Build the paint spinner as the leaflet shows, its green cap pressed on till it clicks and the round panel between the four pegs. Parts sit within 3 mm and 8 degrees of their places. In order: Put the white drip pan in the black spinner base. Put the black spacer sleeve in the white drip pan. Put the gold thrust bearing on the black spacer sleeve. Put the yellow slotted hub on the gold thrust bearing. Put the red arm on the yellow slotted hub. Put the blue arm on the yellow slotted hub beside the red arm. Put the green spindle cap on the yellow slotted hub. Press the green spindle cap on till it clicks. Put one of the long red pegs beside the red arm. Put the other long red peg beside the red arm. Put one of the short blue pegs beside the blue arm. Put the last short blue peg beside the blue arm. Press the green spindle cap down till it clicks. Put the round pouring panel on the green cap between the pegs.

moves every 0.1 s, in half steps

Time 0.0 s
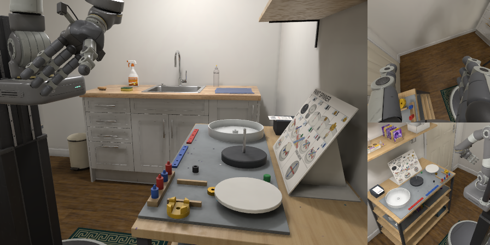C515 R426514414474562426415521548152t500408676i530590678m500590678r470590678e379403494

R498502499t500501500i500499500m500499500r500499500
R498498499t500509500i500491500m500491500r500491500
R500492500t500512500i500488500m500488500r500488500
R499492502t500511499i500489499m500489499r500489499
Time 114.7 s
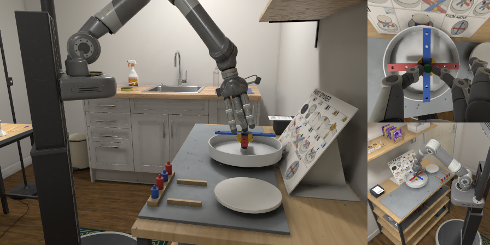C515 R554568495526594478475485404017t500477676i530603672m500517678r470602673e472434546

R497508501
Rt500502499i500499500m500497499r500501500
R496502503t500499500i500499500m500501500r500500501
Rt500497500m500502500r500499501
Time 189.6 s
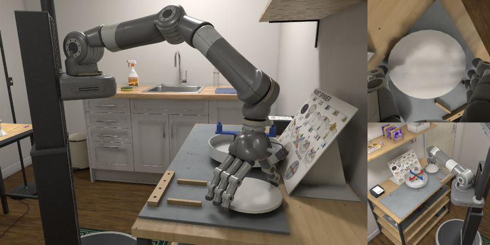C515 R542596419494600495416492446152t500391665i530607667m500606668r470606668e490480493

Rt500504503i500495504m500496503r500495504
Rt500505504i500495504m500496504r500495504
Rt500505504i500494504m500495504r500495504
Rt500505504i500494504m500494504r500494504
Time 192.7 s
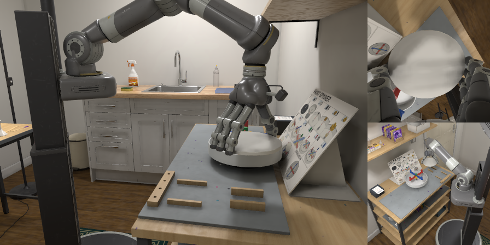C515 R544562434494600495416492446152t500398670i530593676m500598674r470593677e486455509

R512490607
R512494607
R512494607502502501500
R511494609
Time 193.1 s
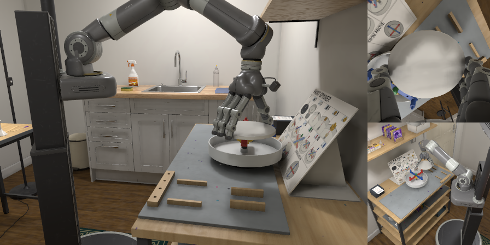C515 R547560457494600495416492447152t500398670i530593676m500598674r470593677e485449525

R511494609
R512496607
R511494604
R510494602
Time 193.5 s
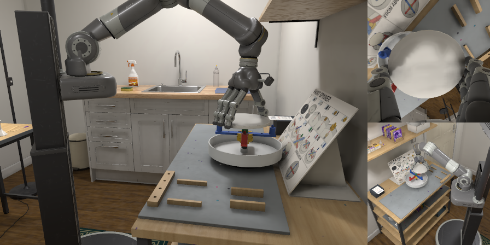C515 R550559481494600496415492447152t500398670i530593676m500598674r470593677e482445539

R509496594
R507502577
R504508559
R500514532
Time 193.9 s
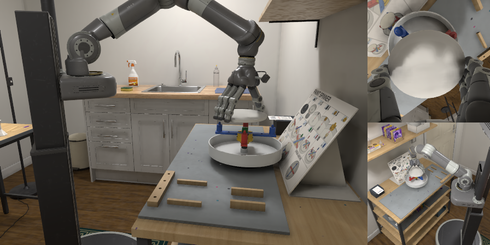C515 R553560498493600496415492447152t500398670i530593676m500598674r470593677e480445549

R499516511
R496510503
hold
hold
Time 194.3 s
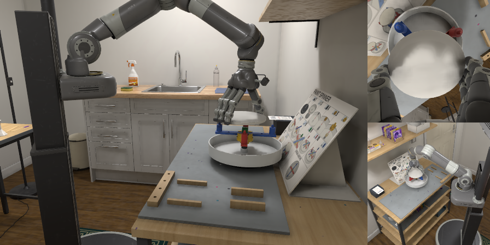C515 R553562499493600496415492447152t500398670i530593676m500598674r470593677e481446549

R500500496
R505504487
R510506478498502499500
R510506478t500520509i500491503r500484505
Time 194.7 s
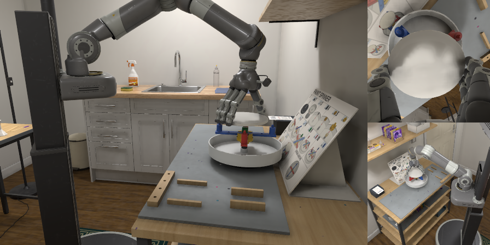C515 R554563497493600496415492448152t500398670i530593676m500598674r470593677e482448547

R505508487498500499500
R499508497
R497504501
hold
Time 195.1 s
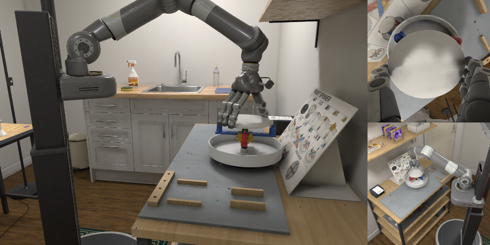C515 R556564495494600495415492448152t500398670i530593676m500598674r470593677e483450546

R496504500
R496508500
R496510503
R498510503
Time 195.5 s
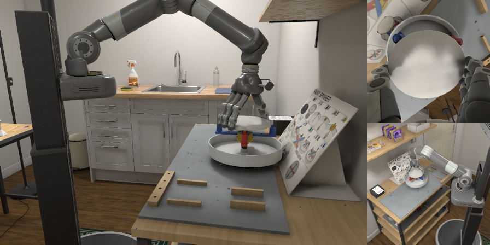C515 R556566495494600495415492448152t500398670i530593676m500598674r470593677e484450546

R496510503
R496510500
hold
hold
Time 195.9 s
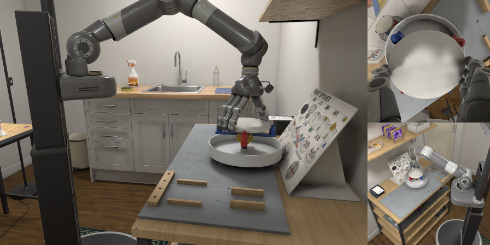C515 R556568495494600495415492448152t500397670i530593676m500598674r470593677e484451546

hold
R496502503t500510505i500496502m500493503r500492503
Rt500501500i500499500m500500501r500500501
Rt500499499i500501500m500502499r500501499
Rt500497498i500502499m500502498r500502498
Rt500496497i500504498m500503497r500503497
Rt500492493i500511493m500508493r500511492
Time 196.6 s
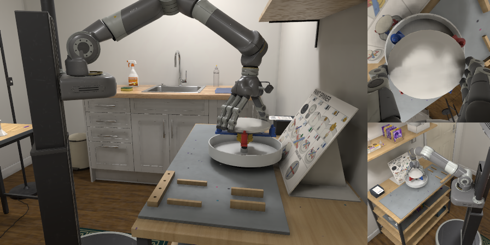C515 R555568495494600495415492448152t500394667i530596675m500600672r470596675e485451546

R497500501t500490492i500515490m500509493r500513491
Rt500494496i500511492m500506495r500510493
Rt500500501i500505496m500503498r500505497
hold
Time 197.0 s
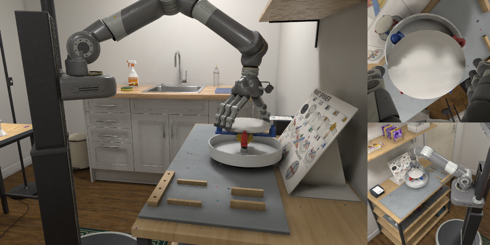C515 R556568495494600495415492448152t500387662i530609666m500608666r470608666e485451546

R496492503
R496480503
R492460502498500499500
R485438503496500495500
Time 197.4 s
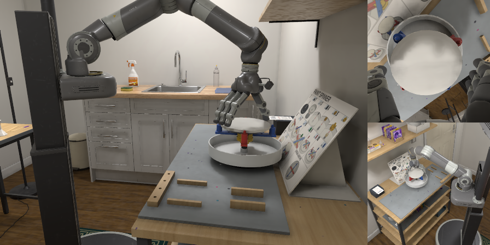C515 R555563495494600494415492448152t500389664i530609666m500609666r470608666e483449547

R469422506490500490500
R448418512483498481500
R436420517480498478500
R434426516479500479500
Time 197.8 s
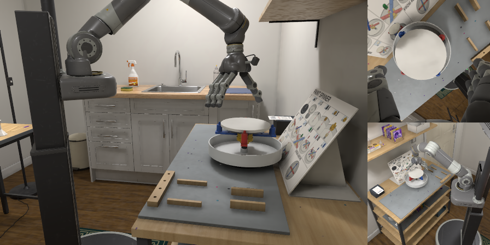C515 R546546497507598484415497447152t500389664i530609666m500609666r470608666e466431556

R449440510482500483500
R467462507485500490500
R480480503491500495500
hold
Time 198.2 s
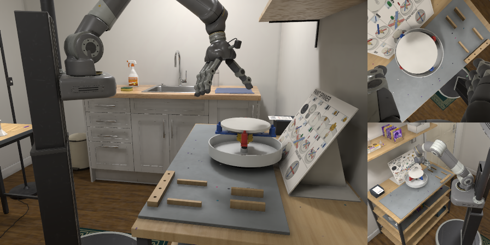C515 R538536498517595474415501447152t500389664i530609666m500609666r470608666e451422563

hold
hold
hold
hold
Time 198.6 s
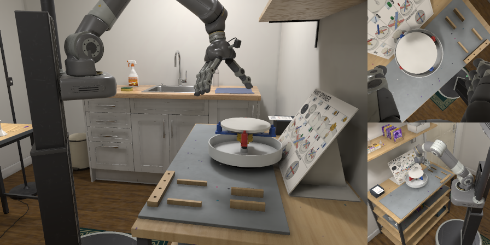C515 R538536498516595474415500447152t500389664i530609666m500609666r470608666e451422563

hold
hold
hold
hold
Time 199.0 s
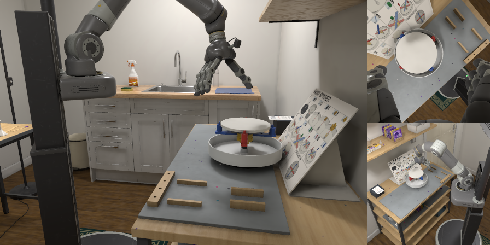C515 R538536498516595474415500447152t500389664i530609666m500609666r470608666e451423563

hold
hold
hold
hold
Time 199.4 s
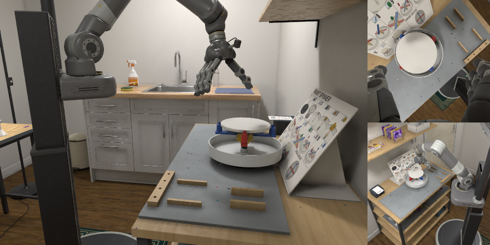C515 R538536498516595474415500447152t500389664i530609666m500609666r470608666e451423563

done
